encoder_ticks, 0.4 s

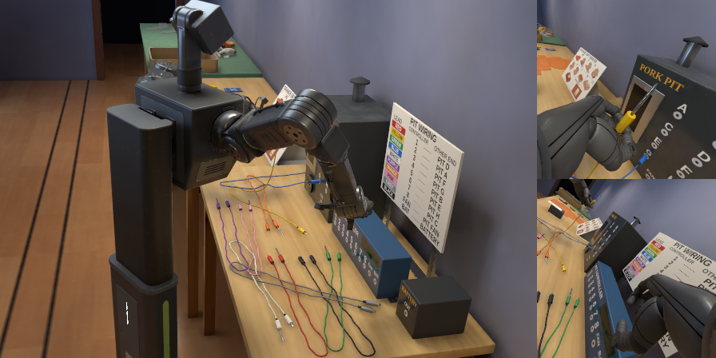R joints 29 127 -82 132 -126 -24 -158, 300 -401 247, 31 14 -94, 85 40 34, 13, tips 14 22 91, 14 58 91, 6 37 62, -9 34 56, -18 33 50. L joints 85 54 -102 126 17 -59 156, 547 112 293, 46 -68 -57, -79 -60 8, 0, tips 14 -33 90, 17 -42 91, 6 -37 57, -9 -35 51, -18 -34 45. Torso joints 836. Base. Camera -834 -1218 994, 64 65 -42, 73 -68 5
2376,3490,1118,3546,612,1770,255,13,14,22,91,14,58,91,6,37,62,-9,34,56,-18,33,50,3016,2667,893,3478,2246,1376,3822,0,14,-33,90,17,-42,91,6,-37,57,-9,-35,51,-18,-34,45,836,0,0,2048

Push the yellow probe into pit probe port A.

2375,3490,1119,3546,611,1770,255,13,14,22,91,14,57,91,6,37,62,-9,34,56,-18,33,49,2998,2646,873,3482,2237,1365,3786,0,15,-34,89,17,-42,90,6,-37,57,-9,-35,50,-18,-34,45,836,0,0,2048
